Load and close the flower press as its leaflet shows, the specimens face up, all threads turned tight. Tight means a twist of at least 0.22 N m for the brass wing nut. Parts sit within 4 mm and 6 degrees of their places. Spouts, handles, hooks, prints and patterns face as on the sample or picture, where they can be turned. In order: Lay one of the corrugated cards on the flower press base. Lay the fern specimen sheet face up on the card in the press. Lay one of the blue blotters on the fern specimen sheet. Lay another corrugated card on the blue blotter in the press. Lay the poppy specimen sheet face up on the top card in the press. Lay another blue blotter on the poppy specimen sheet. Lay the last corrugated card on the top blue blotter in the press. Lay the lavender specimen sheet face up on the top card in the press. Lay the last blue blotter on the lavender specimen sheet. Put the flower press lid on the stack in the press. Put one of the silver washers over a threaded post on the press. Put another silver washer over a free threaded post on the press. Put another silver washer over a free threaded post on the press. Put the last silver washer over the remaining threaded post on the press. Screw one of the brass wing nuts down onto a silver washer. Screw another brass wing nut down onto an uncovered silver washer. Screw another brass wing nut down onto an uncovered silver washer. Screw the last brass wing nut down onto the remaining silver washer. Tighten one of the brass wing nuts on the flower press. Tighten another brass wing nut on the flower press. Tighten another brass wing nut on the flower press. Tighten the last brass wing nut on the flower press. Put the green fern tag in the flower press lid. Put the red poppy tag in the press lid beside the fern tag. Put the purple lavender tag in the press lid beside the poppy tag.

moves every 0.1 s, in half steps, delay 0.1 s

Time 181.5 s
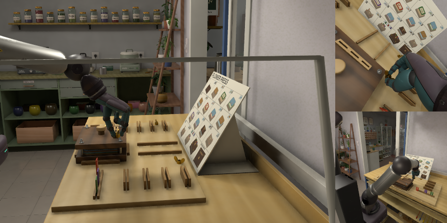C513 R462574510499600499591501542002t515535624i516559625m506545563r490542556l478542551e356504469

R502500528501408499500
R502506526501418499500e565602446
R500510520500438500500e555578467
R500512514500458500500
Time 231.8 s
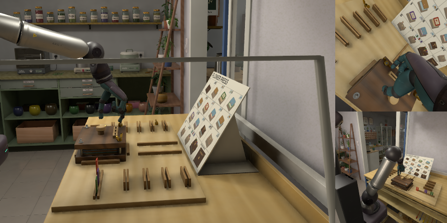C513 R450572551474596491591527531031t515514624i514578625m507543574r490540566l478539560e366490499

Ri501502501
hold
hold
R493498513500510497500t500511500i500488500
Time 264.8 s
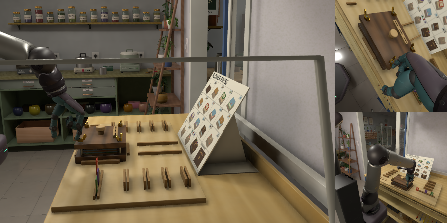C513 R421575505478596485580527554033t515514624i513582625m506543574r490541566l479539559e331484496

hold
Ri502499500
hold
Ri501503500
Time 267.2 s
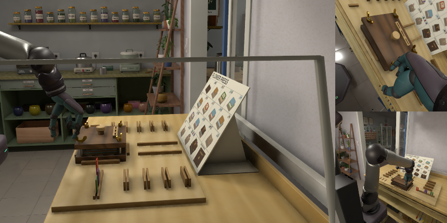C513 R421575508477596485580527554029t515514624i515575625m506543574r490541566l479539559e331484497

R535502533i501502501
R542502515i500505501
R545502498i500507501
R541500480i500509501
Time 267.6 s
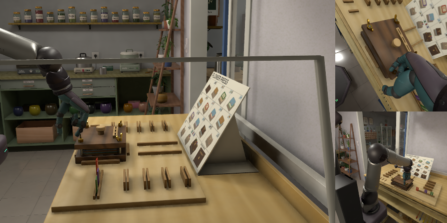C513 R425576513477596485579528554027t515515624i516572625m506543574r490541566l479539559e337485495

R531500465i499509500
R514500456i499508500
R495500452i498506500
R477500458
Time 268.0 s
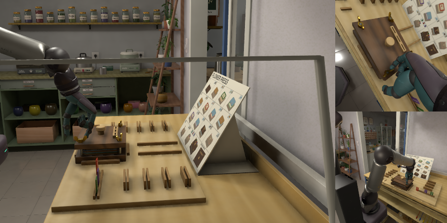C513 R430576508477596485579528554032t515515624i516582626m506543574r490541566l479539559e340487491

R464498471
R464500485i499497499
R473500495i499495499
R484492498i500492500
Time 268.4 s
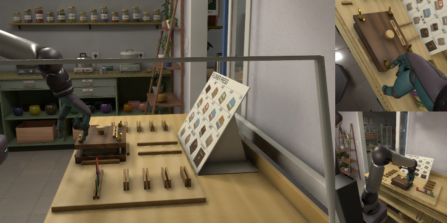C513 R426576504477596485580527554035t515515624i514587625m506543574r490541566l479539559e335486492

R492474500i501491500
R494468500i502489500
R496474501i502489500
Ri502492500
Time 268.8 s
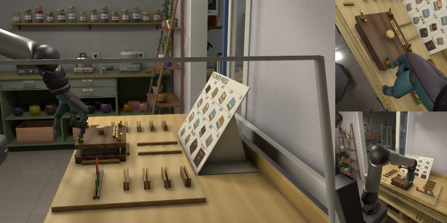C513 R425573503477596485580527554032t515514624i514580625m506543574r490541566l479539559e334485494

Ri501500500
Ri500503500
hold
hold
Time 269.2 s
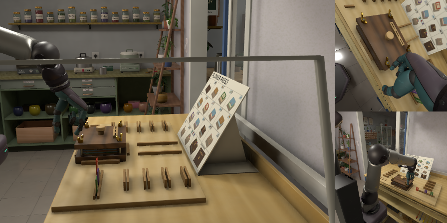C513 R425572503477596485580528554030t515515624i515578625m506543574r490541566l479539559e333485495

Ri500501500
R499500501
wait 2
R501498504501486499500t500512500i500489500
R503496509504470496500
R507496513507442493500t500511500i500489500e512538417
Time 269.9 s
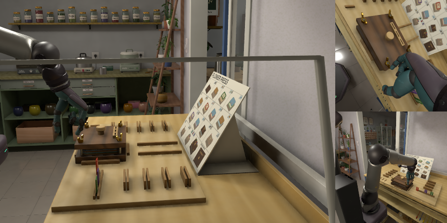C513 R425572504478596484578527557023t515520624i515573625m506543574r490541566l479539559e334485492

R511496517512418489500t500504499i500496499
R512496519516398490500t501517495i502483495m500500498r500500498l500501498
R514496520519386491500t500502500i500497500m500501500r500499500l500500501
R515498522521380493500t501515495i502485495m500500498r500500499l500500499
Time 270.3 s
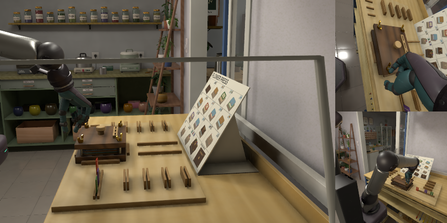C513 R427571507490598483545519587001t516534622i516559623m507543573r490541565l478539558e340496473

R516502523523378495500t499493503i499507503m500500501r500500501l500500501
R518510522523380501500t501507498i501493498m500500499r500500499l501500499
R517516520520388503500t499491503i498510503m500500502r500500501l501500501
R512518516515410505500
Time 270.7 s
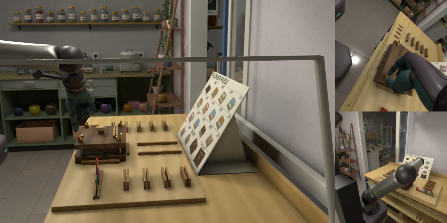C513 R430571511501600493479507598000t516537622i516556623m507543573r490540565l479539559e358513461

R508514512511436503500i499508502l500500501
R503508509506462503500
hold
hold
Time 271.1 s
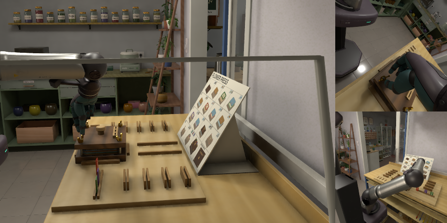C513 R432574513500600500446500584009t515529624i515564625m507543575r490540566l479539560e368519461

R499500501
hold
hold
Re500490506
Re495466524
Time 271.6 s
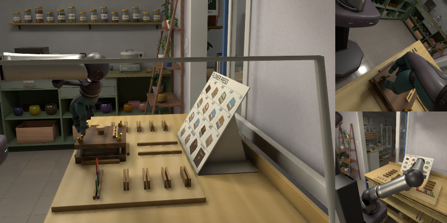C513 R432574513500600500445500583009t515529624i515564625m507543575r490540566l479539560e369519461

Re491444542
Re490432556
Re491432563
Re496436568
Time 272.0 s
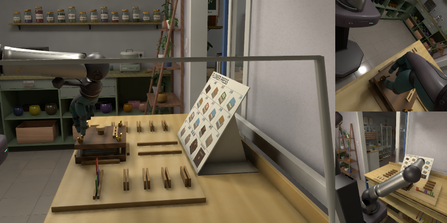C513 R432574513500600500445500583009t515529624i515564625m507543575r490540566l479539560e367509469

Re497442569
Re500446569
Re503452569
Re505458569
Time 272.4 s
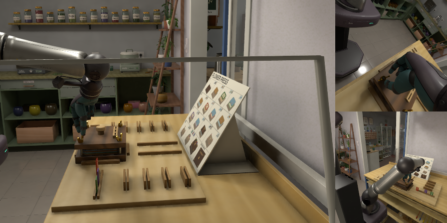C513 R432574513500600500445500583009t515529624i515564625m507543575r490540566l479539560e367500480

Re507464568
Re507468568
Re510472565
Re511476564
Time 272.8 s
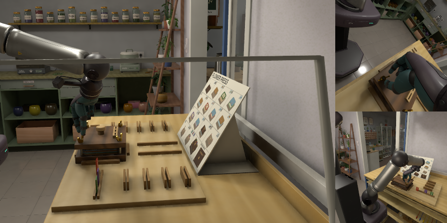C513 R432574513500600500445500583009t515529624i515564625m507543575r490540566l479539560e368494491

R497500500t500503500i500499500e510482554
R496504498t501512497i501491497m500500498r500500499l500500499e508490537
R497508497501502499500t500504499i500498499m499500500r499500500l501500500
R497512497t501512496i501490497m500500498r500500498l500500498
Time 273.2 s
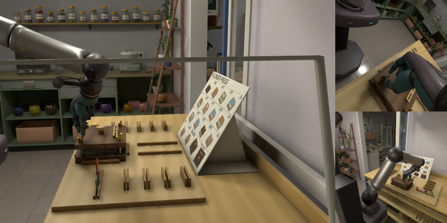C513 R432574513500600500445500583001t515536623i516559624m507543574r490540566l479539559e369492498

R497514497t500497501i499504501m500500501r500500501l500500501
R497514497500502500500t501506499i501495499m500500499r500500499l500500499
R497514497500504500500t499491503i499506503m500500501r500500501l500500501
R499512499500518500500i499504502
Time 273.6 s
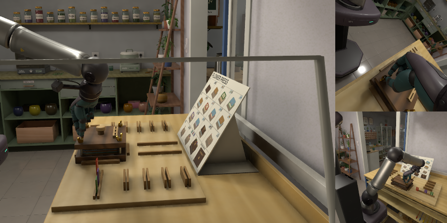C513 R432577512500600500446500584000t516539622i516557623m506543573r490540565l479539559e369492498

R497508500500552500500
R497504500500586500500
R497500500500608500500
R499498501500618500500
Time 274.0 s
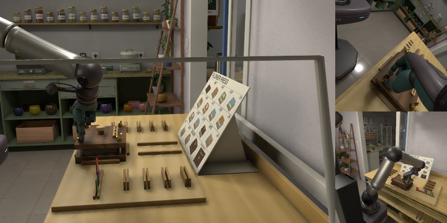C513 R432578512500600500474500597007t514531625i515562625m507543574r490540566l478539559e363489500

R500498500500620500500t502500500i500501500
R500498500500620500500
R499500499500620497500t504501499
R499498499500620497500
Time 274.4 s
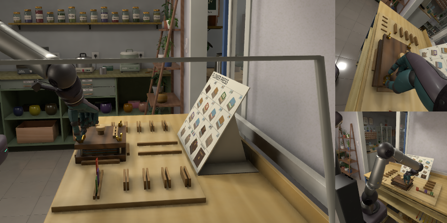C513 R432578513499600500540500592008t512529625i516562625m507543574r490540566l478539559e350483509

R497498500500620497500t505502499
R497498500500616500500t506503500i499502500
R497498500500606500500t507503500
R497498500499596499500t507501500
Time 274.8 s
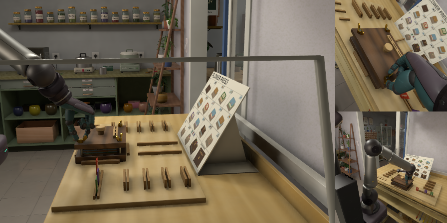C513 R432578512499600500588501547008t511530624i516563625m507543574r490540566l478539559e338480520

R497498500499582499500t505506499i500494499m500500499r500500499
R499498501499570499500t505512497i501487496m500500497r500500497l501500497
R499498501499558499500t506518495i502481494
R500498500499552499500t507515495i502483494m500500497r500500497
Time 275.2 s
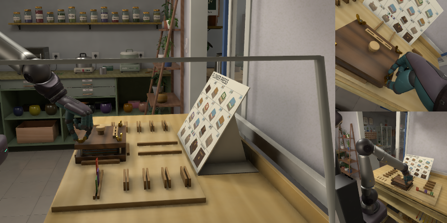C513 R432579512499600500600501503005t508532623i516563625m507544572r490540564l479539558e332479524

R499498499499546499500t508512497i502486496m500500497r500500497l501501497
R499496499500536500500t509507499i501490497m500500497
R497496500500526500500t509502501i500493498m500500497r500500497
R494498500499520501500t507496502i499496499m500500497r500501497l500500498
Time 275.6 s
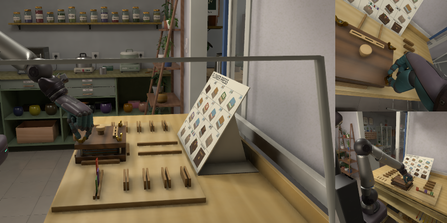C513 R433579513500600501598500479000t508540621i517561625m507544569r490540561l479540555e331479525

R493498498499518501500t508494502i499497499m500500497r500501498l500501499
R494498497499518501500t508493502i499498499m500500499r500502500
R494498497499518501500t508492503i499499500m500500502r500501502l500500501
R493498498499518501500m500500503l500499502
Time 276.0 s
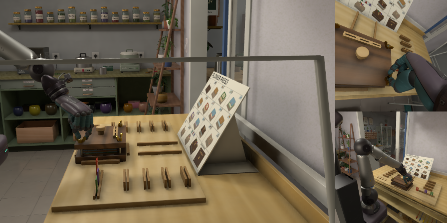C513 R433579513501600501595500469000t507540621i517561625m507544566r490541559l479541553e331479525

R493498498499518501500i499500500m500500503r500499503l500499503
R493498498499518501500m500500503
R493498498499518501500r500499502l500500502
R493498498499518501500m500500502
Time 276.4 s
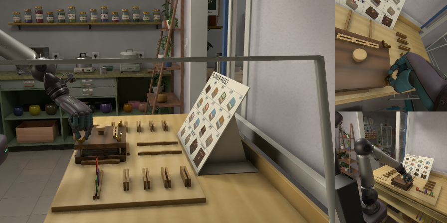C513 R433578513501600501592499461000t507540621i517561625m507544570r491541562l479540556e331479525

R494498500499522501500i498500500r500500501
R496498498497532503500m500500501r500500501l501500501
R496498498497538503500t508491503
R494498497499534501500m500500501
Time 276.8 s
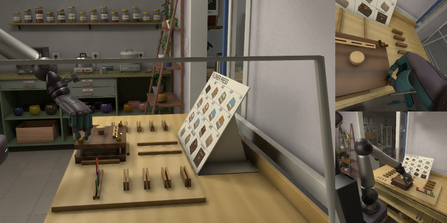C513 R433578513501600501586499449000t507541621i517562626m507543571r491540564l479540558e332479524

R494498497499526501500r499500501
R493498498499522501500
R494498500499520501500
R494498500499520501500
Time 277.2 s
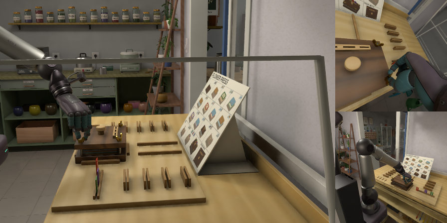C513 R433578512501600501578499437000t507541621i517562626m507543572r490540564l479540558e334479523

R497498500500496500500
hold
hold
hold
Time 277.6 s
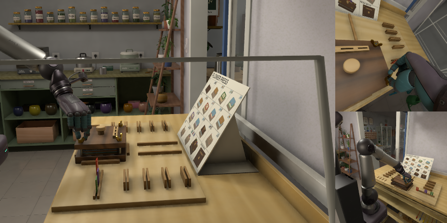C513 R433578512502600501577499437000t507540621i516562626m507543572r490540564l479540558e334479523

hold
hold
R494498500499486501500
R494498500499470501500t508491503i499501500m499500501r500500501l500499501
R494496500497456503500t507490503i499503500m499500502
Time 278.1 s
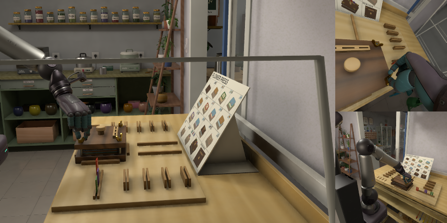C513 R433578512502600501580499440000t508540621i516562626m507543572r490540564l479540558e333479524

R494496500497448503500t507489503r500500501
R494494500497444503500t506487504i499503500m500500501r500500501l500500501
R494492500497442500500t507485504
R494490500497442500500t506484504i499502500
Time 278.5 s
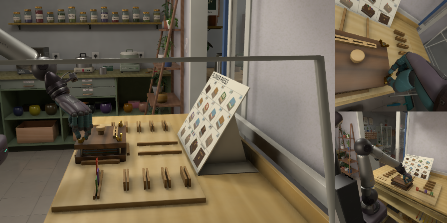C513 R432578512500600501594500465000t512539622i515564626m506544574r490540566l478539559e330479525

R494486500497442500500t507482504
R494484500497442500500t506483503
R499480499499448499500t502495500i500500499
R501482499500462500500t497505499i500499500
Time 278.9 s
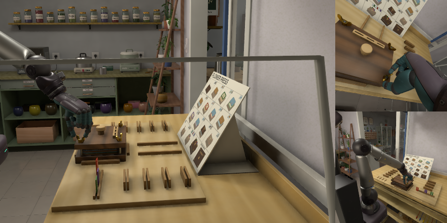C513 R431576512500600499600500496018t519521626i515565625m506544574r490540566l478539560e329479525

R503486500500476500500t496507499
Rt497506499
hold
hold
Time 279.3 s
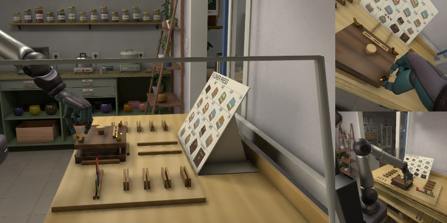C513 R432574512500600499600500510011t515528625i515564626m506543574r490540566l478539560e330479525

Rt500501500i500501500
hold
Rt500503500i500498500
R499504499t501505499i501493499l501500499
R497508500500502500500t500502500i500498500l501500500
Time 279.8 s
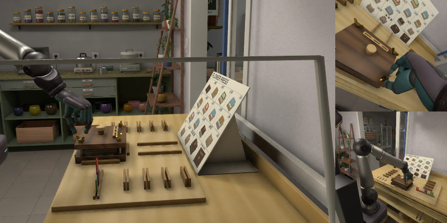C513 R432574512500600499600500510007t515531624i515562625m506543574r490540566l478539560e330479525

R497512500
R497514500501504499500
R497514500
R497514500500504500500
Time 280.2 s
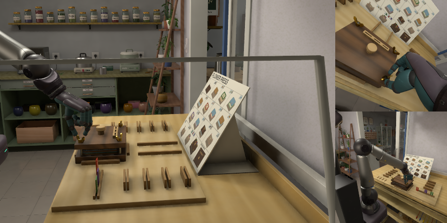C513 R432576512500600500600500508006t515531624i515562625m506544574r490540566l479539560e331479525

R500514500500506500500
R499512499500520500500
R499506499500536500500
R499502499500546500500
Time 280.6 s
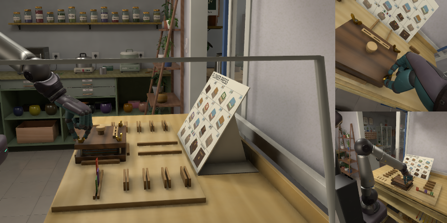C513 R432578512499600500600501499006t515531624i515562626m506544574r490540566l479539560e331479525

R499498501500552500500
R500498500500552500500
R500498500499552499500
R501498499499550499500t501500500
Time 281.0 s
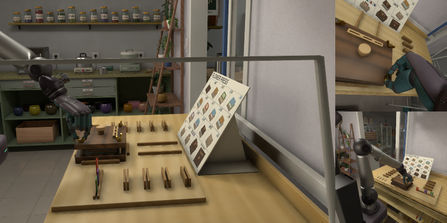C513 R431578512499600500596501471007t513531624i515563626m506544574r490540566l479539560e330479525

R501498499500550497500
R500498497500550497500t504500500
R500498497499550499500
R499498496500550500500t508502500
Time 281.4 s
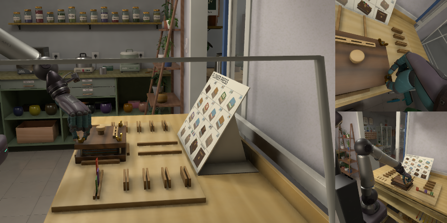C513 R432578513500600500584500446008t508529624i517563626m506544574r490540566l479539560e332479524

R499498496500552500500t510502500i498500499
R497498494500552500500t513503500
R496498496499550499500t514503500
R496496496499542499500t515504500i497501500
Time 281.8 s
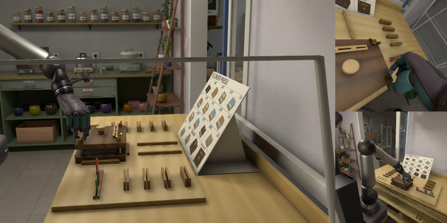C513 R432578513500600500567500426008t508529624i517563625m506544574r490540566l479539560e337480522

R496496496500534500500t510505499i498499499
R496496496500526500500t508511498i500492498m500500498r500500498l500500498
R496496496500522500500t508517496i501487496m500500497r500500497
R496496496500520500500t509521494i501483494m500500497l501500497
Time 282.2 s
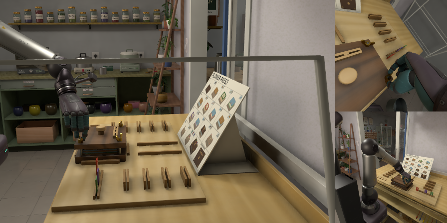C513 R432578513500600500555500416007t507530624i517562625m506544573r490540564l479539558e340480522

R496498496499520501500t509517496i500485495m500500497r500500497
R496498496500518503500t509510498i500490497m500500497r500500497l501501497
R496498498500498500500t507499501i499495498m500500497
Rt508498502i499497499m500500497r500500497l500500498
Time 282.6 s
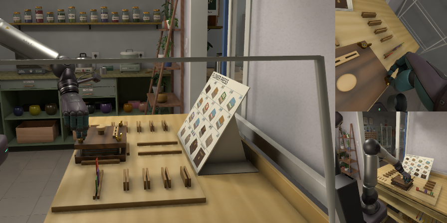C513 R433578512500600499549500413000t507541621i517558625m506544569r490540561l479540555e342480521

Rt508498501m500500497l500500498
Rm500500497r500501497l500500498
Rm500500497l500501498
hold
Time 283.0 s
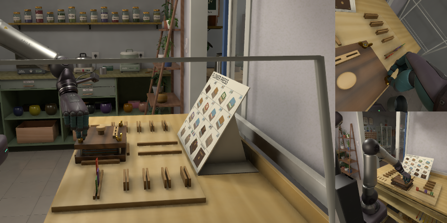C513 R433578512501600499552499414000t508541621i517558625m506544565r490541558l479540552e341480521

R497498500500500500500t507497502i499498499m500501499r500502499l500501499
Rl500501500
hold
Rm500500501
hold
R494498500500492500500t507496502i499499500m500500502r500500501l501499501
R494498500500478500500t508493502i499503500m500499505r499500503l501498503
R493496501501456501500t507489503i498506501r500497505l501497504
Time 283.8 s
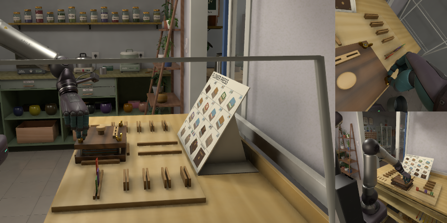C513 R433578512501600499554499416000t508540621i517558625m506544566r490542558l479541553e340480521

R492494500503432503500i498507501m500499507r500498506l500499505
R493490501501418501500t507486503i498507501r500499505l500500504
R493486501500418500500t506485504i498506501
R494482503501426499500t505483504i498505501m500501502r500500502l500500502
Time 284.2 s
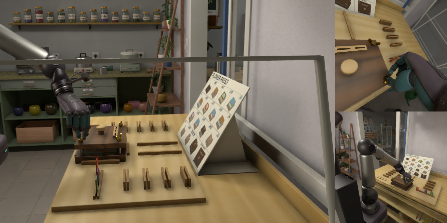C513 R432578512499600500580501440001t513537622i515564625m506543573r490540564l479539558e332479524

R497478500500434497500t504488502
R502478496500452497500t499500500i500499500
R502482496499470496500t498505499
R503488497500484497500i501497499
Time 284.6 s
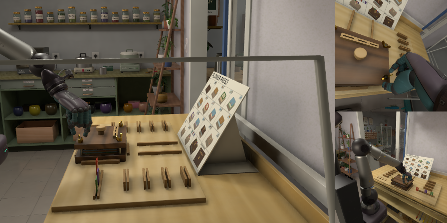C513 R431575512499600500596501471016t517524625i515567626m506544574r490540566l478539560e328480526

Rt499503499
hold
hold
hold
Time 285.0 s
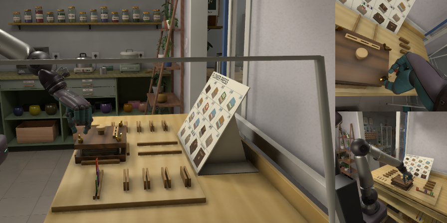C513 R432574512500600500597500476010t515528624i516565625m506544574r490540566l478539560e327480526

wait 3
R497500497
hold
hold
R499500499
hold
hold
R499502499t500504499i500496499
R499506499500502500500t501518495i502483495m500500498r500500498l501500498
R500512497t500507498i500493498m500500499r500500499l501500500
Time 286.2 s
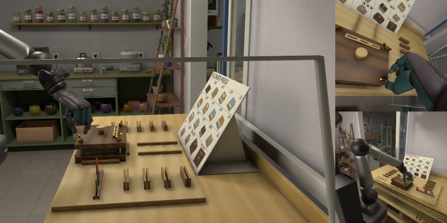C513 R432574512500600500597500475002t516534623i516559624m506544574r490540565l479539559e328480526

R501514499t502519493i503482493m500500497r500501498l500501498
R501514499500502500500t499491503i498509503m500500501r500500501l500500501
R500514500500504500500
R500514500
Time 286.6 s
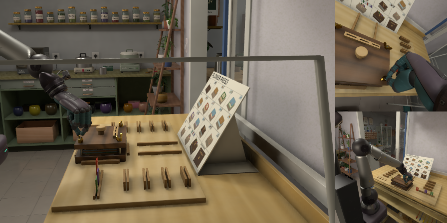C513 R432577512500600500597500474001t515535623i516559624m506544574r490540565l479539559e329479525

R499514501500512500500r500500501
R497510500500528500500
R497504500500544500500
R499500499500554500500i500501500
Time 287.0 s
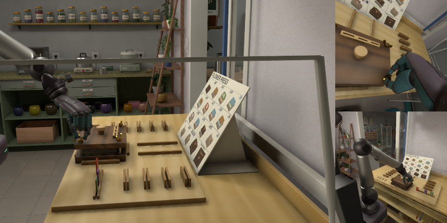C513 R431579512499600500592501462007t515531624i515562625m506544574r490540566l479539560e331479525

R500498497499558499500
R500498497499558499500
R500498497499554499500
R500498497499552499500t501501500
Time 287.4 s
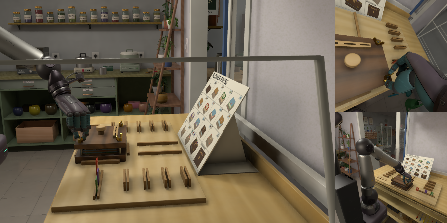C513 R432578512500600500576500435008t513530624i516563625m506544574r490540566l479539560e334479523

R499498496500550500500
R497498497500550500500t504502500
R496498496500550500500t506503500i498501500
R496498496500550500500t509503500
